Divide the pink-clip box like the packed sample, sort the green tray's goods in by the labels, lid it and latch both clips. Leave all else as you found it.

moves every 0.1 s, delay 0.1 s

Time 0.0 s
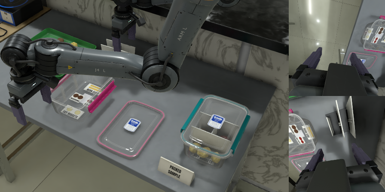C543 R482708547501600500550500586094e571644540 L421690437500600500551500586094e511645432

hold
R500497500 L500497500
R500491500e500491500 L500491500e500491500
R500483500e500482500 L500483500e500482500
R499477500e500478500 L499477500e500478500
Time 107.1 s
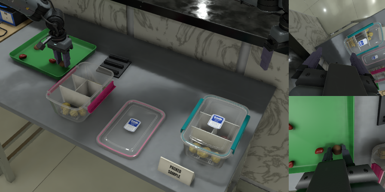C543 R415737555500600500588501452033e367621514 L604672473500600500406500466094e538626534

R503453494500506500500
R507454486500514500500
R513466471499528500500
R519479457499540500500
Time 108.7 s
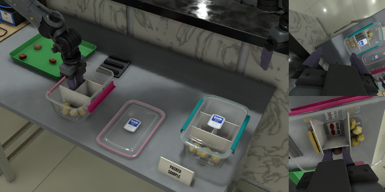C543 R436732507500600500453500412033e369619529 L604672473500600500406500466094e538626534

R501523500
R500516500500500500505
R500507500
hold
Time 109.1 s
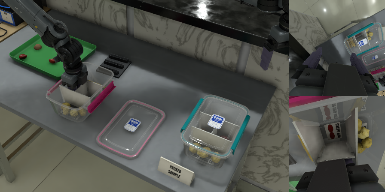C543 R437741507500600500452500412033e375622527 L604672473500600500406500466094e538626534

R500500501
hold
hold
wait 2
R500492499
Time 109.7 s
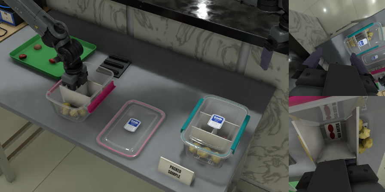C543 R437741508500600500452500412038e376622527 L604672473500600500406500466094e538626534

R500482499
R499470500
R499459501
R499454502500499500500
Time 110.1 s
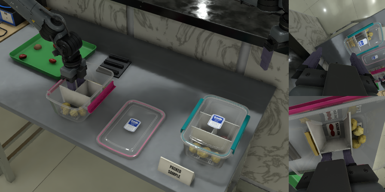C543 R437731508500600500452500412038e371620528 L604672473500600500406500466094e538626534

R498455505500497500503
R492468522500489499500
R485483542500480499507
R480494553500476500500
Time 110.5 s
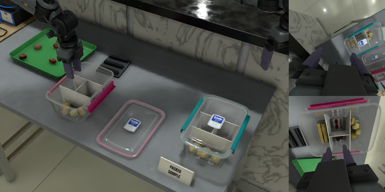C543 R434715514501600500463500407043e359614527 L604672473500600500406500466094e538626534

R480500554501474499503
R480502555501473499500
R479502556500473500500
R480503556500474500500
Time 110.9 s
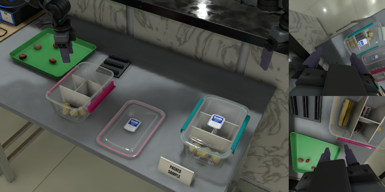C543 R425715538501600501502501400048e353611522 L604672473500600500406500466094e538626534

R481504555500474499504
R480505555501474499500
R480506555501474499500
R480507555500474499500
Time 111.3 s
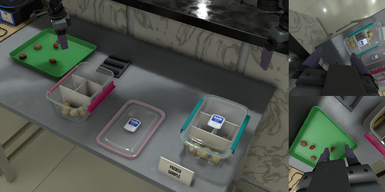C543 R416717563502600502541501409052e354611524 L604672473500600500406500466094e538626534

R480507555500474499500e515506515
R480507555500474499500e517506517
R481509553500475499500
R483514550501477499500
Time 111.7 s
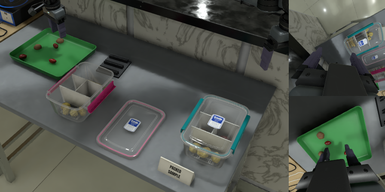C543 R407720587503600503574500433052e360614531 L604672473500600500406500466094e538626534

R485518542501480499500
R491520525501488500500
R496517511
R499511501
